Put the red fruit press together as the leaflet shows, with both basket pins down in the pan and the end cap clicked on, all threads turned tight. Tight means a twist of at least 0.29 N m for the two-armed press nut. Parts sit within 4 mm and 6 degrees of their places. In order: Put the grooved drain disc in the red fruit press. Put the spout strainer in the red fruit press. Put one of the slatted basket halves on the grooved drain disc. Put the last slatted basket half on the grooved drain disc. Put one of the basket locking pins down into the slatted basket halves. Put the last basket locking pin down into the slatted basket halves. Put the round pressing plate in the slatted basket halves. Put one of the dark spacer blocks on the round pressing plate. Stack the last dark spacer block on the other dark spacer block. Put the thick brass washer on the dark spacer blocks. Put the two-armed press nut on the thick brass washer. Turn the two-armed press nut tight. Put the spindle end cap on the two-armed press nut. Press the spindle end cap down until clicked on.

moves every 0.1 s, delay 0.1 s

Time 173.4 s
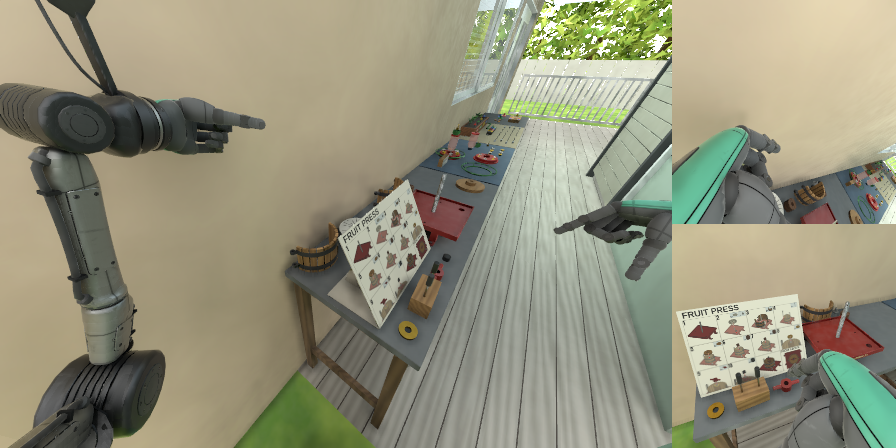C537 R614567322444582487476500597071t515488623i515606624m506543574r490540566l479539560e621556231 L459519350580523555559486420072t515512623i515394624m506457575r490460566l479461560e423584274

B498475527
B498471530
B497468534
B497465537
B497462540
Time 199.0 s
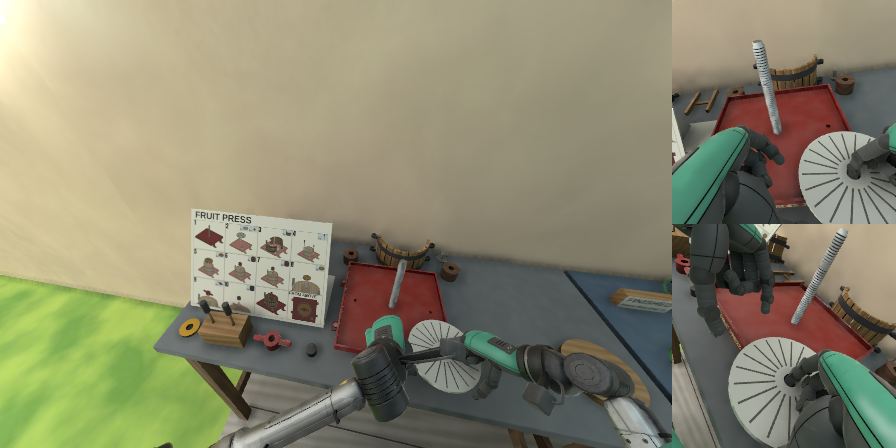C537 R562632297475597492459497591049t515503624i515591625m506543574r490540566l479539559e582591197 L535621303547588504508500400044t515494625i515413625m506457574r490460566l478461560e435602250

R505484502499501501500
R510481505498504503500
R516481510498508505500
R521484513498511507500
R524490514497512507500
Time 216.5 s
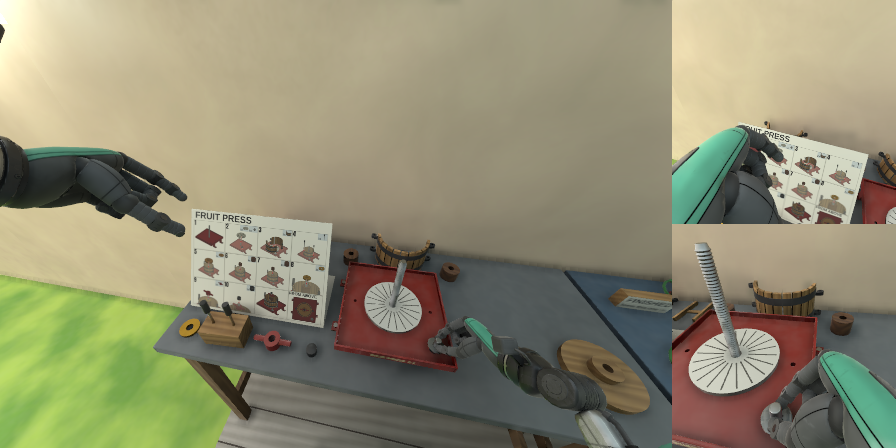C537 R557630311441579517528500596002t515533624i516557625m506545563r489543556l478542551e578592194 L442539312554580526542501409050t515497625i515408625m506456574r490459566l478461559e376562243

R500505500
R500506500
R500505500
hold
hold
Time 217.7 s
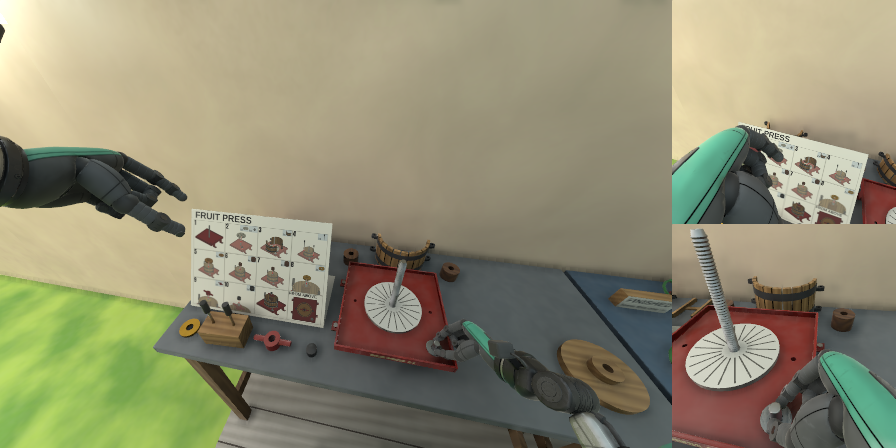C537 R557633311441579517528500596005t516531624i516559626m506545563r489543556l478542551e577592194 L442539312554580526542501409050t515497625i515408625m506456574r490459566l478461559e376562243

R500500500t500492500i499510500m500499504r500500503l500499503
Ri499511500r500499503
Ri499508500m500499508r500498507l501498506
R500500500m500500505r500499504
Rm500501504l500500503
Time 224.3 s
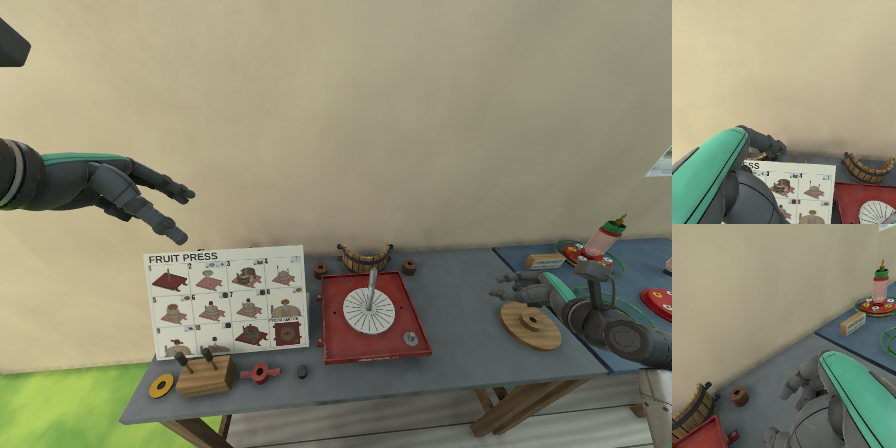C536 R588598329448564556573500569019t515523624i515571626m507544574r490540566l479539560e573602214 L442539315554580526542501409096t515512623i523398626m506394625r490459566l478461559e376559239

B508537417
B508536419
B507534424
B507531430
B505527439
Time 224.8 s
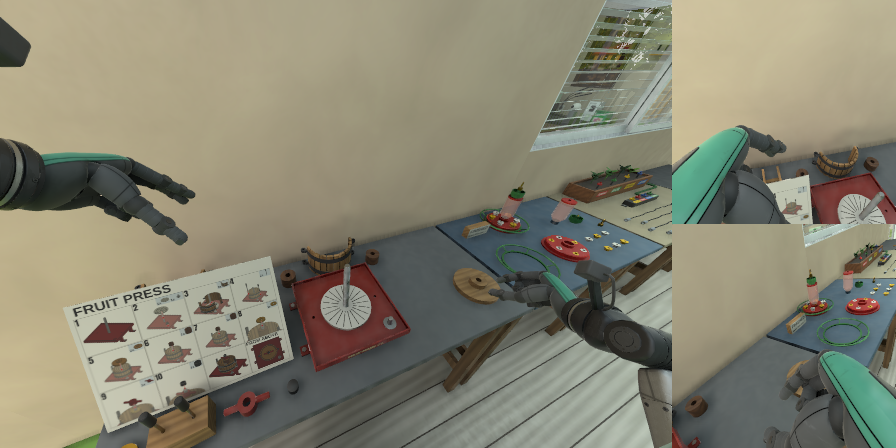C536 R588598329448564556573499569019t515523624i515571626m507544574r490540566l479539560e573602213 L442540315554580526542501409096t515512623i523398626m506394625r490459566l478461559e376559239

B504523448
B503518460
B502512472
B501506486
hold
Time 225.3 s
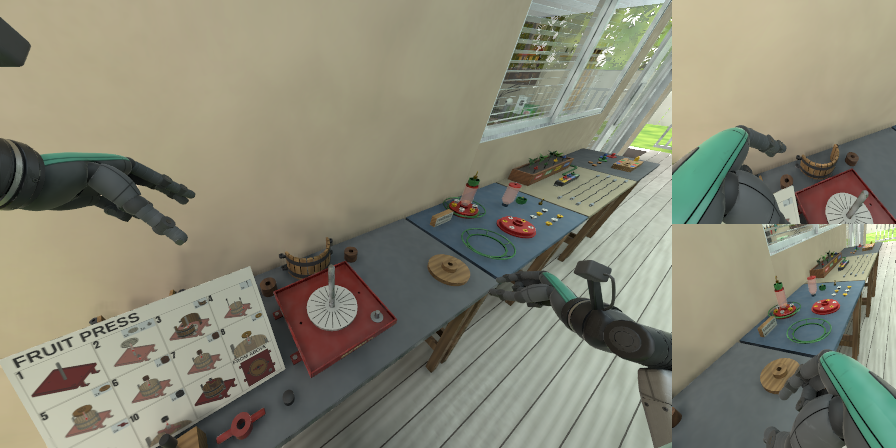C536 R588598329448564556573499569019t515523624i515571626m507544574r490540566l479539560e572602212 L442540315554580526542501409096t515512623i523398626m506394625r490459566l478461559e375559242

hold
hold
hold
hold
hold
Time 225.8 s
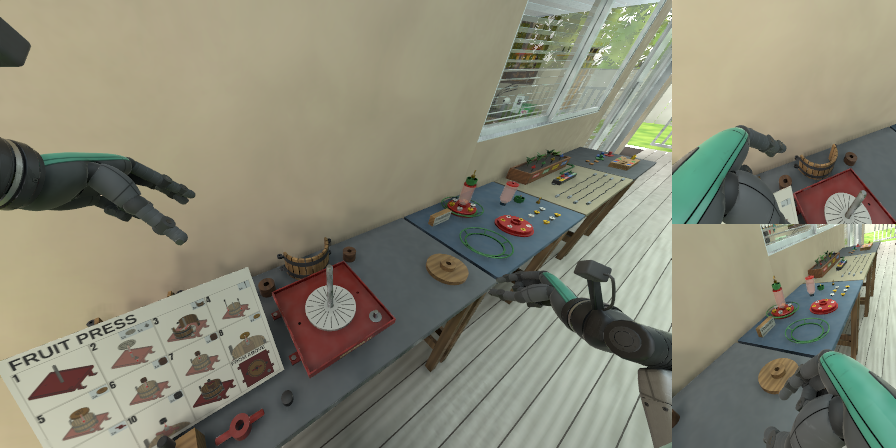C536 R588598329448564556573500569019t515523624i515571626m507544574r490540566l479539560e570602212 L442539315554580526542501409096t515512623i523398626m506394625r490459566l478461559e374559242

hold
hold
L501501501i501498499m500501500
L504508507500500501500t500494501i501503499m500507500
L507516515t500489501i500508499m500512500
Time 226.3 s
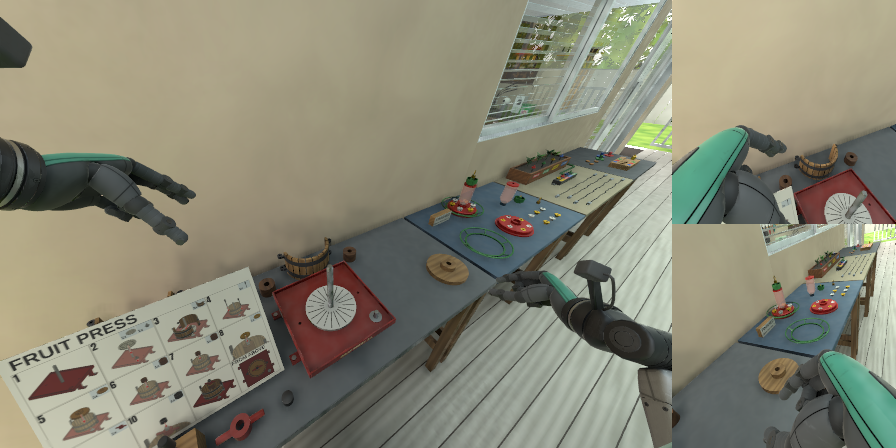C536 R588598329448564556573500569019t515523624i515571626m507544574r490540566l479539560e570602212 L442540315554580526542501409096t515512623i523400626m506395625r490459566l478461559e374559242

L511526525501499502500t500488501i500509499m500512500
L514533532501498503500t500487500i500510500m500512500
L516538536501498504500t500488500i500513500m501512500
L517540537501498504500t500487500i500513500m501512500
L518541538502498504500t500488500i500512500m500512500
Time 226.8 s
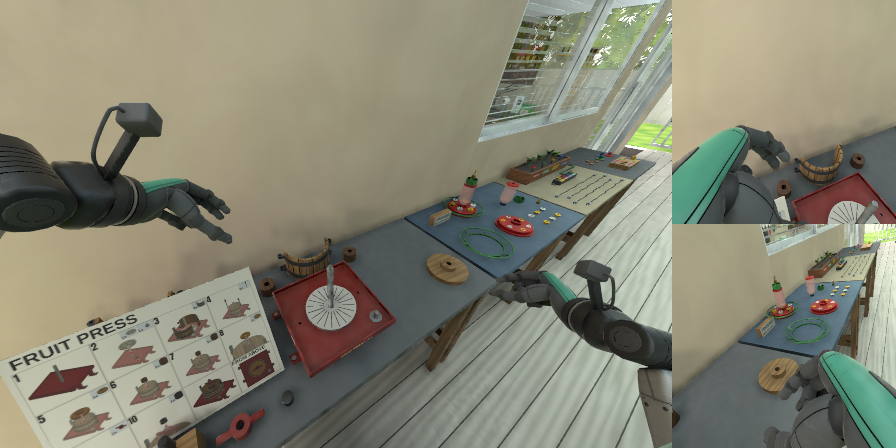C536 R588598329448564556573500569019t515523624i515571626m507544574r490540566l479539560e570602211 L448555329550582527544504410061t515492624i524417625m506415625r490459566l478461559e377562248

L518542538502498504500t500489500i500512500m500512500
L518542538501498504500t500490500i500511500m500512500
L517542538501498504500t500491500i500505500m500505500
L517541538502498504500t500497500i500503500m500505500
L517541539502498504500t500497500
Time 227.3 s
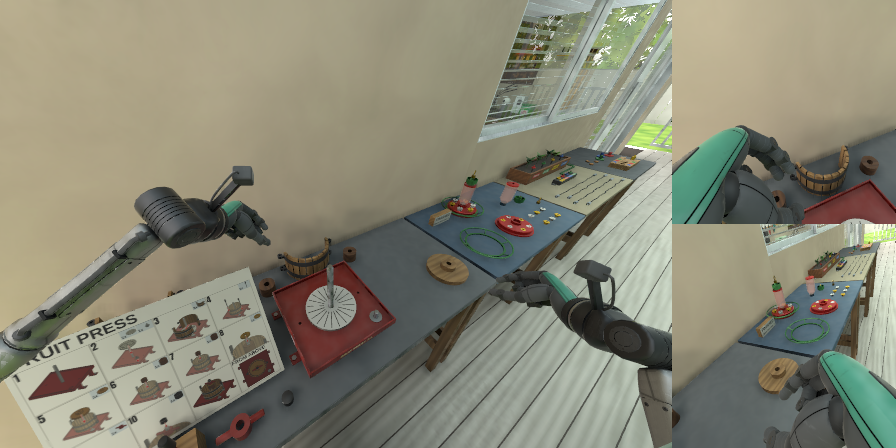C536 R588598329448564556573500569019t515523624i515571626m507544574r490540566l479539560e570602211 L457576349543585530546508411030t515476624i524432625m506430625r490459566l478461559e388573258

L518541538501498504500i500502500m500502500
L518542538501498503500t501490498i500505499m500504499r500500498l501500498
L517541538502498503500t500498500i500501500m500501500r500501500l501500500
L517542539502498504500i500499500m500499500
L517541539502498504500l500500501e532505519
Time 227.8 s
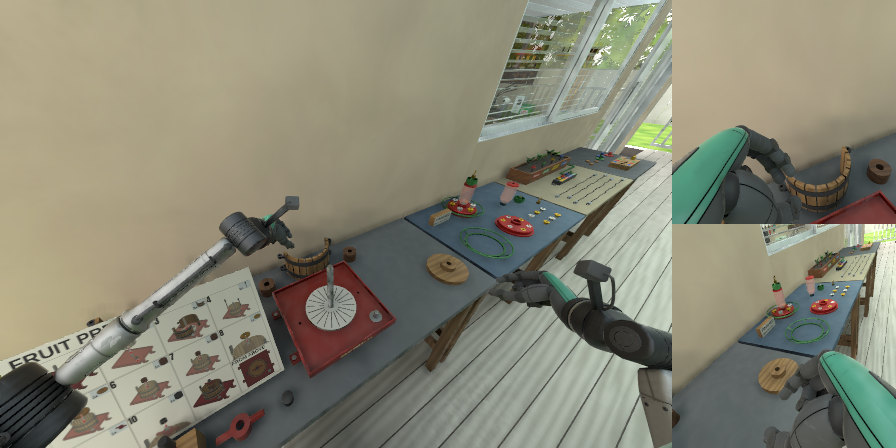C536 R588598329448564556573500569019t515523624i515571626m507544574r490540566l479539560e570602211 L465597368537587533547513413021t516471624i524435625m506435625r491460566l479461559e403580267

L518541539501498504500m500499500
L517541538501498504500
L517542537501498504500
L516542533502498503500
L515540527
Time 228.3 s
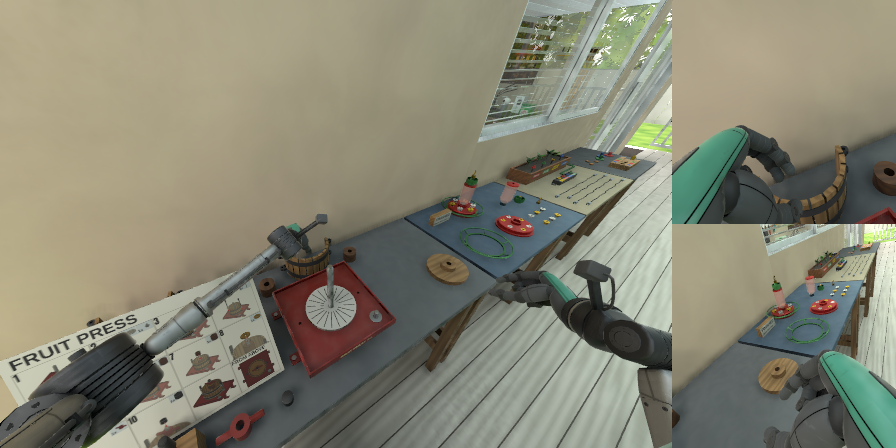C536 R588598329448564556573500569019t515523624i515571626m507544574r490540566l479539560e570602211 L474618387530589535548517414024t515473624i524434625m507433625r491460566l479461559e421582277

L511533517501499501500
L506525508
L503514503
hold
hold
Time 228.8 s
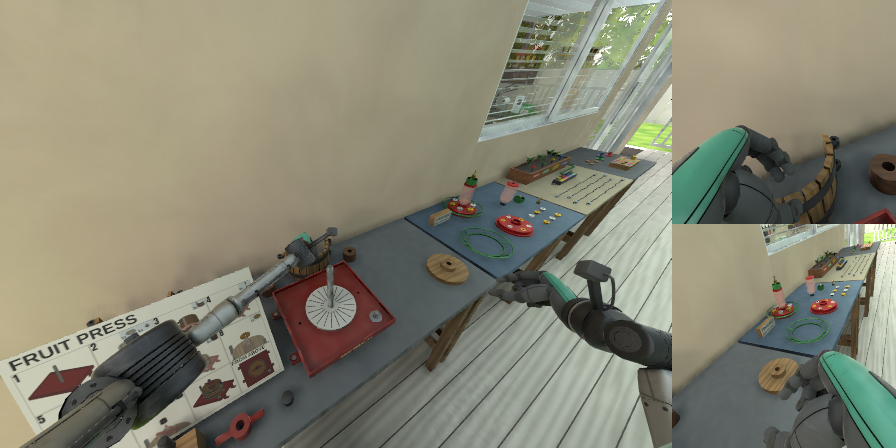C536 R588598329448564556573500569019t515523624i515571626m507544574r490540566l479539560e570602211 L478631394528589536549519415024t515473624i524434625m507433625r491460566l479461559e435580281

hold
hold
L499508500t500497500i500502500m500502500
L499516501t500494500i500504500m500505500
L500521500500499500500i500504500
L501517500t500495500i500504500m500505500
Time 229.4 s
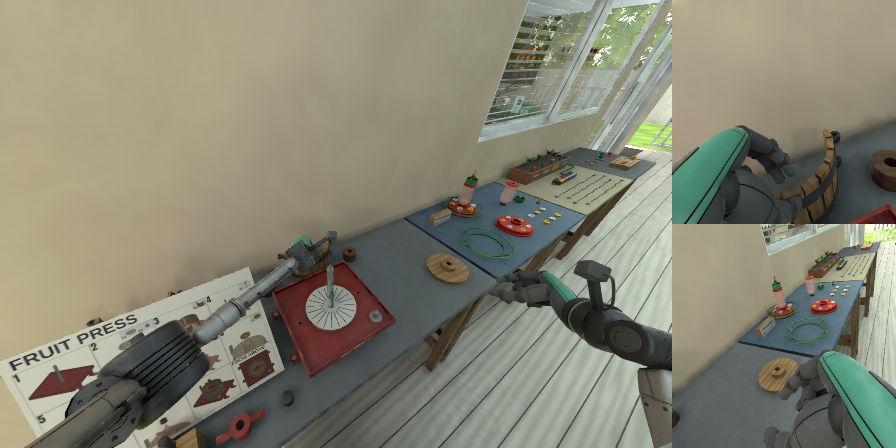C536 R588598329448564556573500569019t515523624i515571626m507544574r490540566l479539560e571602212 L478635394528589536549519415018t515469625i524436625m506436625r491460566l479461559e437581281

L500511500t500495500i500504500m500505500
Li500505500m500505500
Lt499500500i500505500m500505500
Lt500501500i500501500m500505500
L500500500t500491497i499503498m500503498r500499499
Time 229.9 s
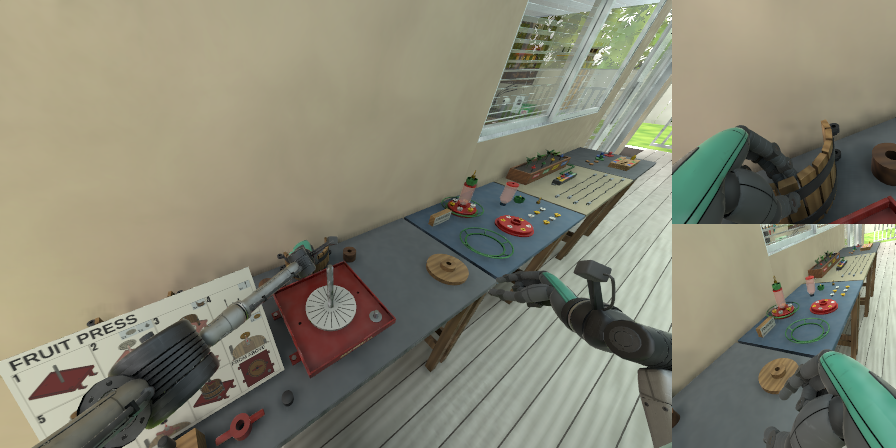C536 R588598329448564556573500569019t515523624i515571626m507544574r490540566l479539560e570602212 L478639394528589536550519415009t515466625i524442626m507443626r491460566l479461559e440581281

Lt501481494i499506498m499505497r500500497l500500498
Lt502476491i498509497m499508495
Lr500500497l501500497
Li498511496m499510495r500500497
Ll501499498
Lr500500497l500500498
L499499501502500501500
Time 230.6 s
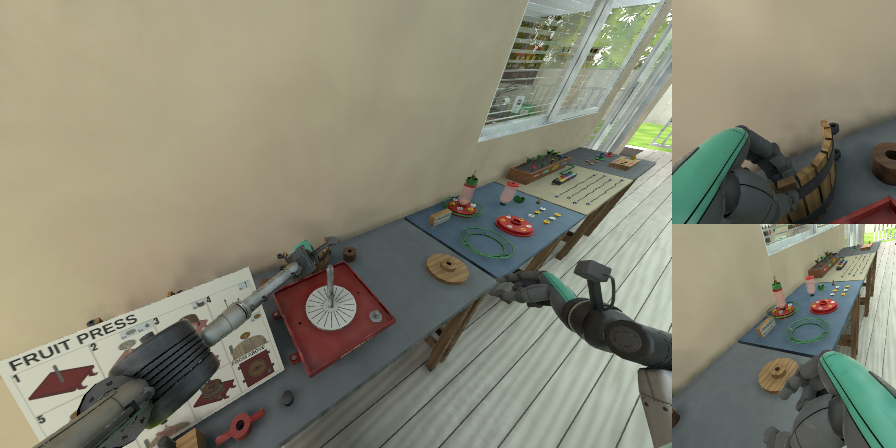C536 R588598329448564556573500569019t515523624i515571626m507544574r490540566l479539560e570602211 L478639394528589536550519415006t515463624i523442625m506443625r491460561l479460555e440581281

L498499503505500503500r499500497l500500498
L497499506509500505500
L496500507511500507500r500499498l500499498
L496496507511500507500
L497490505508500505500
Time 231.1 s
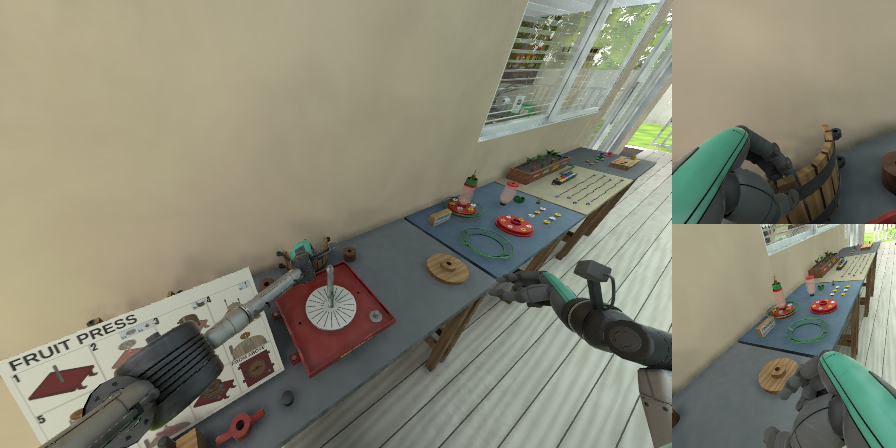C536 R588598329448564556573500569019t515523624i515571626m507544574r490540566l479539560e570602211 L476639397521586547548533419006t515463624i523441626m506443625r490460558l479460553e442581281

L499481503505500503500t502480492r499499499l500499499e489499500
L499470500
L500461497
L500457492i498512495r500498499l500499499
L502455487
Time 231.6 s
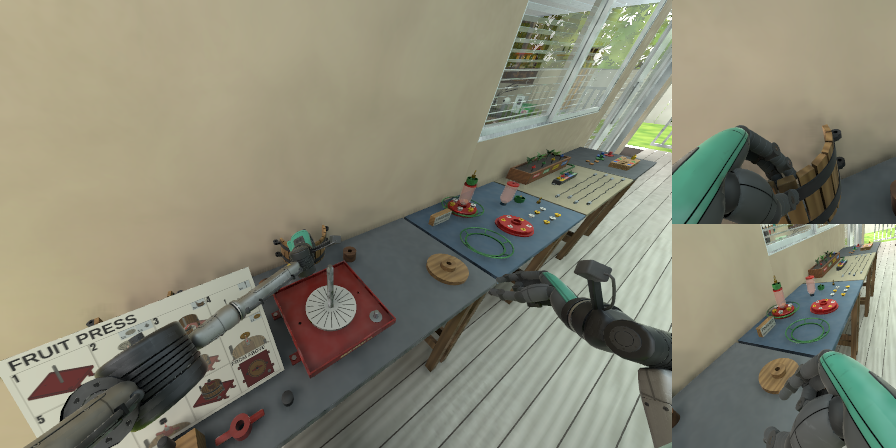C536 R588598329448564556573500569019t515523624i515571626m507544574r490540566l479539560e571602211 L476626397518584552547539421006t515463624i523441626m506443625r490459557l478459551e436581280

L502454485e476499496
L502454484e479496498
L502454484e482495499
L502454484e485495500
L502454484e488495501
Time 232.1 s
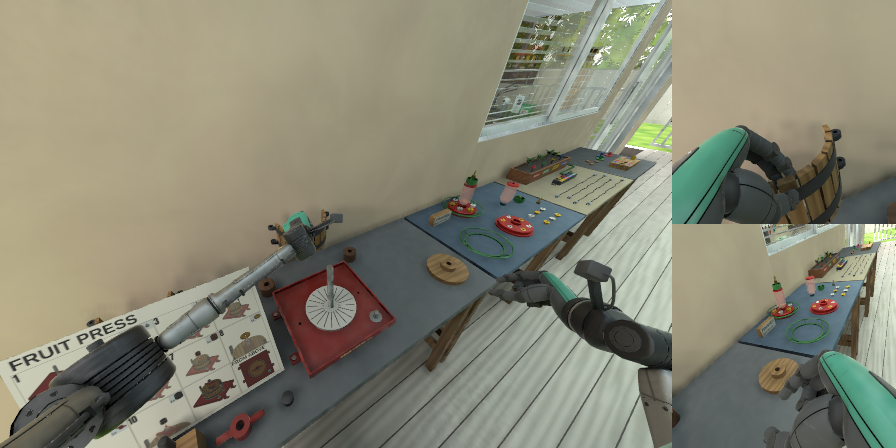C536 R588598329448564556573500569019t515523624i515571626m507544574r490540566l479539560e571602211 L477604389518584552547539421006t515463624i523441625m506443625r490457556l478458551e425580279

L503454482e490494501
L505455480e492494502
L506459475e493495501
L508463471t501481492e495497501
L512467467e497498500
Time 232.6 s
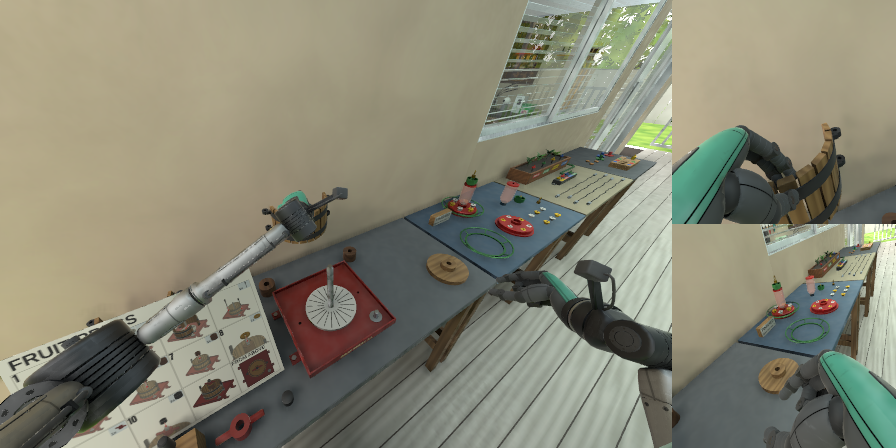C536 R588598329448564556573500569019t515523624i515571626m507544574r490540566l479539560e571602211 L479583379518584552546539420006t515463624i523441625m506443625r490457556l478458551e420578279

L514473463e500501499
L516480460e502503498
L518486458500499500500e504505497
L519492457e506507497
L520495456e508508496
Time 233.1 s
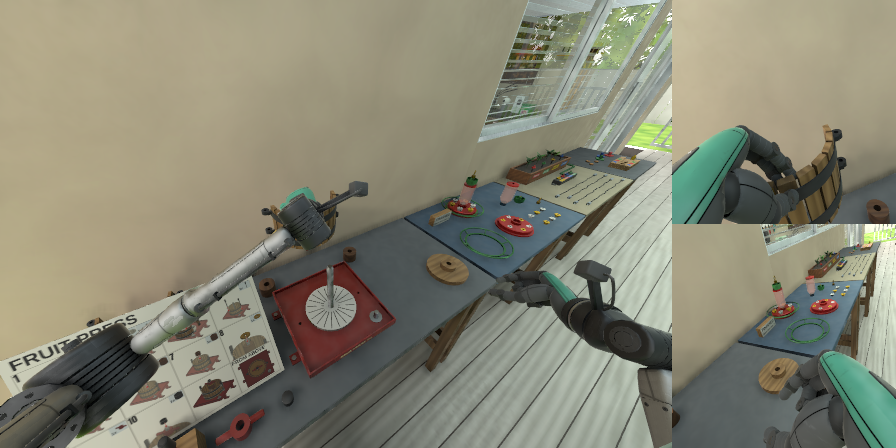C536 R588598329448564556573500569019t515523624i515571626m507544574r490540566l479539560e570602211 L486572359518584552547539421006t515463624i523441625m506443625r490457556l478458551e420579278

L521499456e509509496
L521502457e511509496
L521509459e511511495
L521517462e511513492
L520526467e509514490
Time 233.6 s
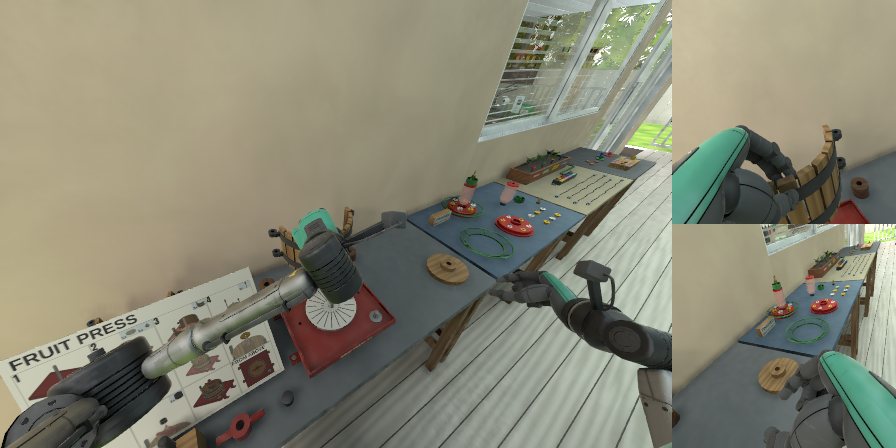C536 R588598329448564556573500569019t515523624i515571626m507544574r490540566l479539560e570602211 L496574338518584552547539421006t515463624i523441625m506443625r490457556l478458551e424583276

L518533474t500481493m500511494e506514487
L516539481e503514486
L514543488e501512486
L511545492e500512486
L510545494e500511486
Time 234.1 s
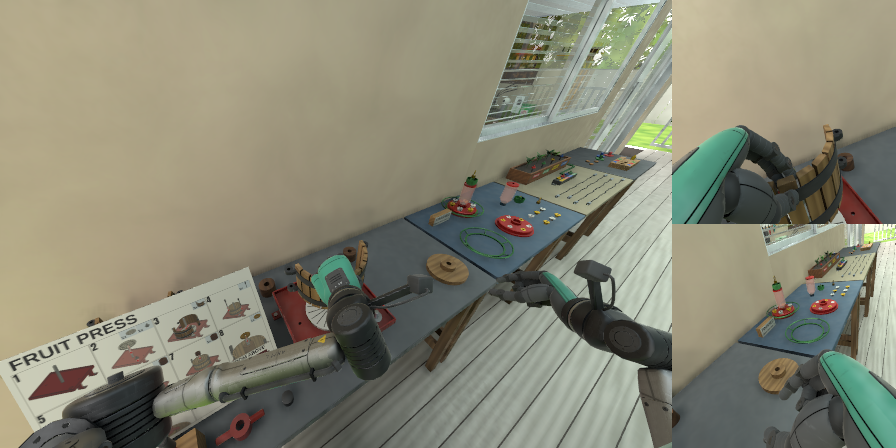C536 R588598329448564556573500569019t515523624i515571626m507544574r490540566l479539560e570602211 L504593328518584552547539421006t515463624i523441625m506443625r490457556l478458551e427590270

L509544495e500510487
L506541497e500507489
L503535500501500500500e499506492
L499528502e497504494
L498518502e498502496
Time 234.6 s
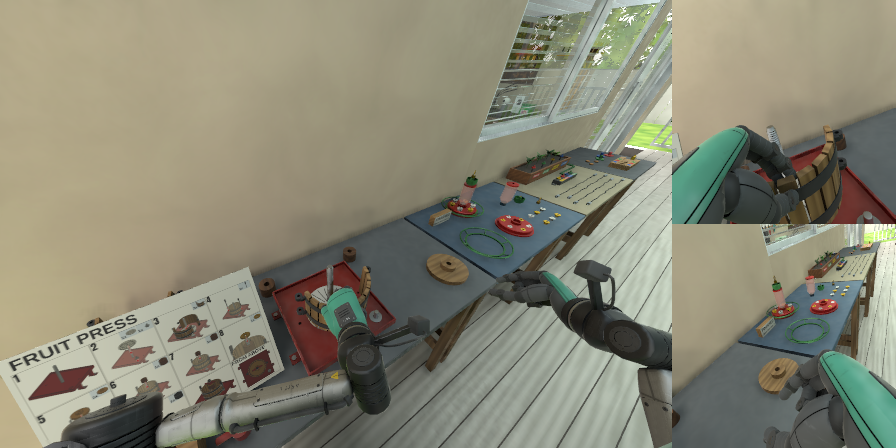C536 R588598329448564556573500569019t515523624i515571626m507544574r490540566l479539560e570602211 L507614326518583552547539421006t515463624i523441625m506443625r490457556l478458551e427594264

L499508501
hold
hold
hold
hold
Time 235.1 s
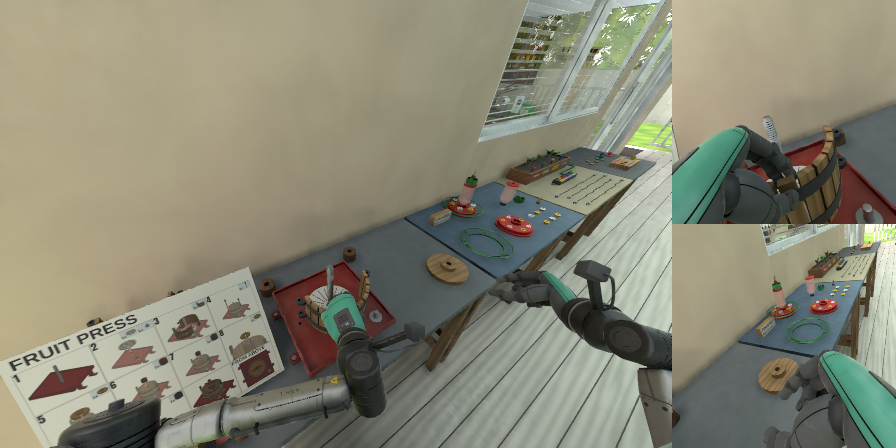C536 R588598329448564556573500569019t515523624i515571626m507544574r490540566l479539560e570602211 L507618327518583552547539421006t515463624i523441625m506443625r490457556l478458551e427595263

hold
L499498500
hold
hold
L500498499
hold
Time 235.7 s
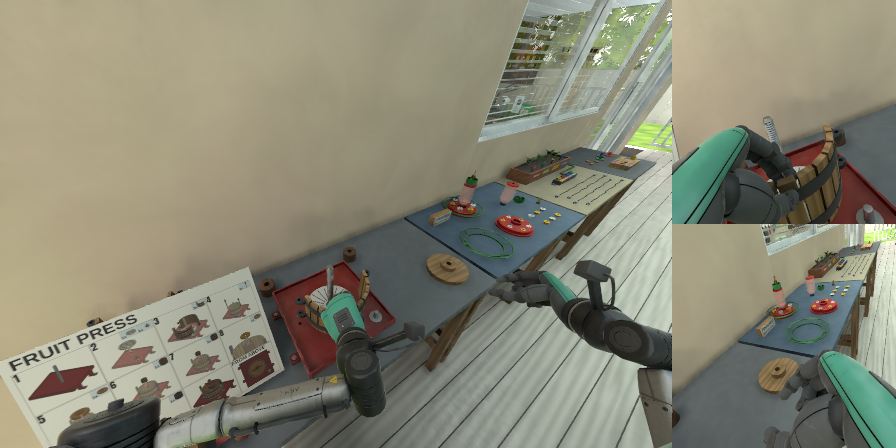C536 R588598329448564556573500569019t515523624i515571626m507544574r490540566l479539560e570602211 L507617327518583552547539421006t515463624i523441625m506443625r490457556l478458551e427595263

hold
L503508497500498500500
L506516495500496500500
L505517496499497499500
L501511499497498498500
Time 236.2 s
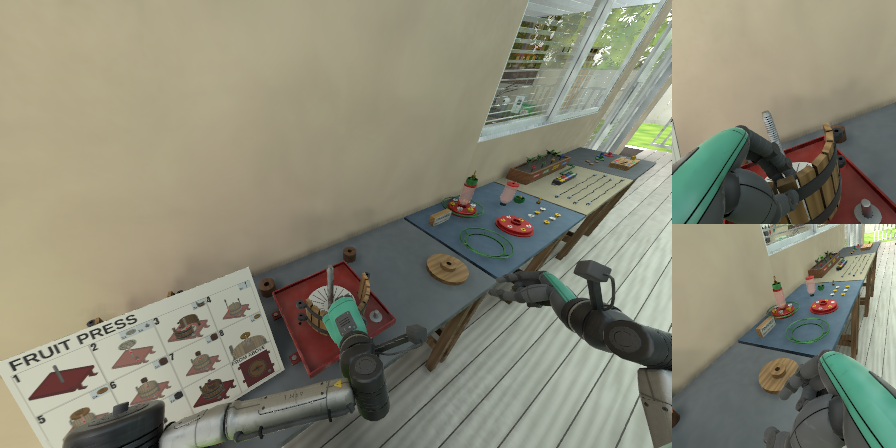C536 R588598329448564556573500569019t515523624i515571626m507544574r490540566l479539560e571602211 L508620326517584552549539422006t515463624i523441625m506443625r490457556l478458551e429596262

L499507501496499497500
L498503502496500497500
L498500503496500497500
L498499503495500497500
L498498503495500497500
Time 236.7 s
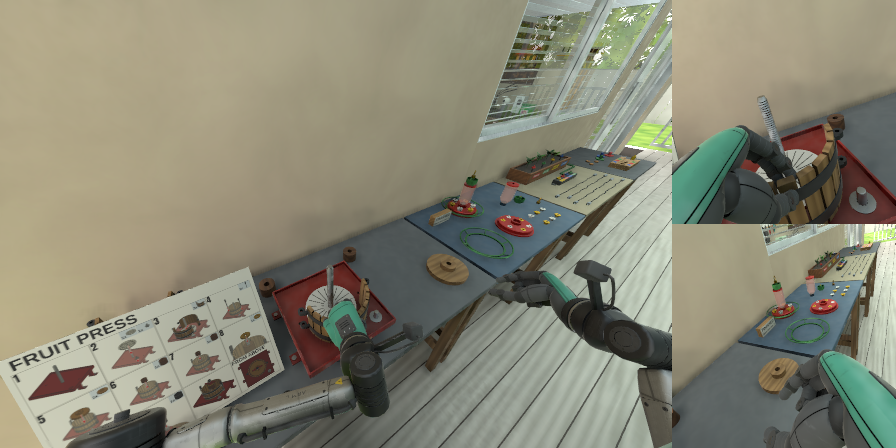C536 R588598329448564556573500569019t515523624i515571626m507544574r490540566l479539560e571602211 L508624326520586547552531421006t515463624i523441625m506443625r490457556l478458551e429597260

L497498503495501497500
L496498505496500498500t501481494
L496499506497500498500e496497504
L495499508e496497505
L494499508e496497504
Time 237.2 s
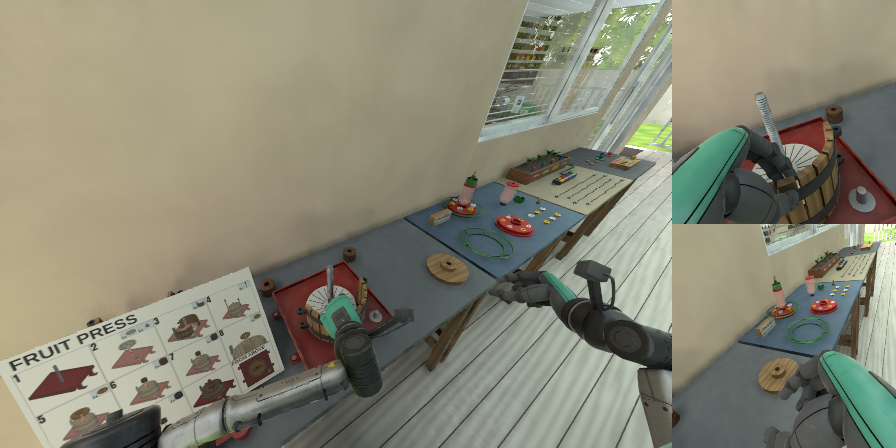C536 R588598329448564556573500569019t515523624i515571626m507544574r490540566l479539560e570602211 L507624328524589540553522418006t515463625i523442625m506443625r490457556l478458551e428596261

L496499505
hold
hold
hold
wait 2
L500500499
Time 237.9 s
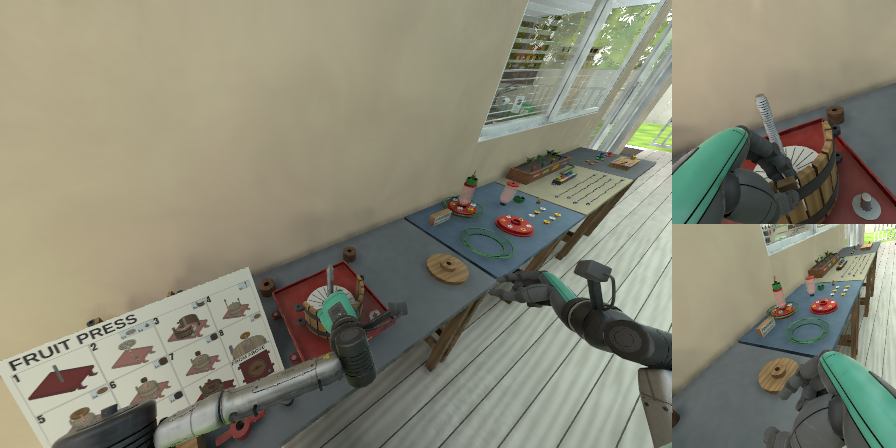C536 R588598329448564556573500569019t515523624i515571626m507544574r490540566l479539560e570602211 L505624330524589539553522418006t515463625i523442625m506443625r490457556l478458551e427596262

hold
hold
hold
L499498502500501500500
L498498505
L496498506500501500500
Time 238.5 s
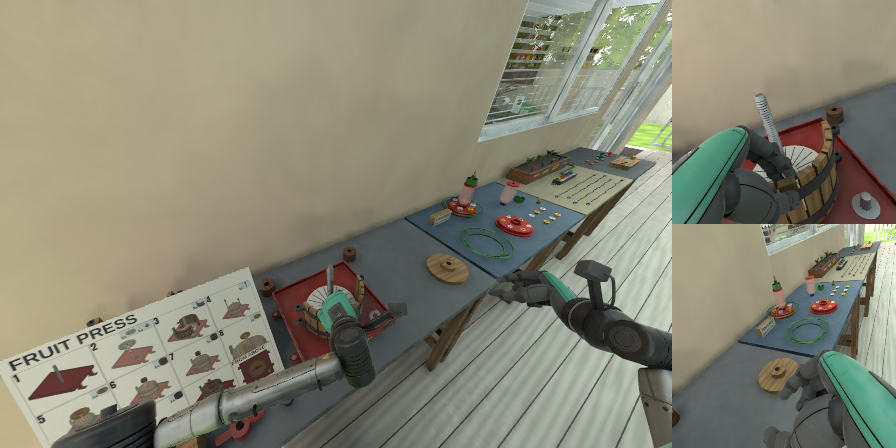C536 R588598329448564556573500569019t515523624i515571626m507544574r490540566l479539560e570602211 L505624331525589539553521418006t515463625i523442625m506443625r490457556l478458551e426596262

L496499506
L497499504t502481493m499511494
hold
hold
hold
Lt501490497i499506498m500506497
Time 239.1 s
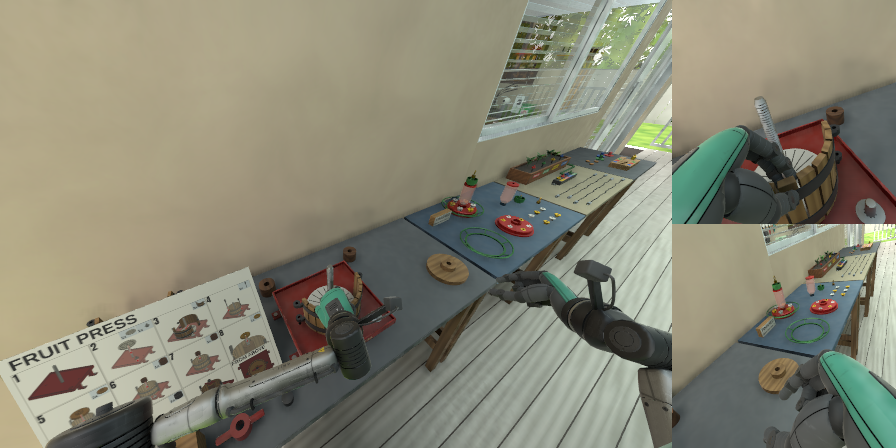C536 R588598329448564556573500569019t515523624i515571626m507544574r490540566l479539560e570602211 L504624333525589539552521417006t515464625i523442625m506443625r490457556l478458551e425595262

Lt499500500i500501500m500501500
Lt500501500i500499500m500499500
Lt500501500i500498500m500498500
Lt500501500i500498500m500497500
Lt500502500i500497500m500497500
Lt500508499i500492500m500492500r500501504l500502503
Lt500508499i500492500m500492500l500501503
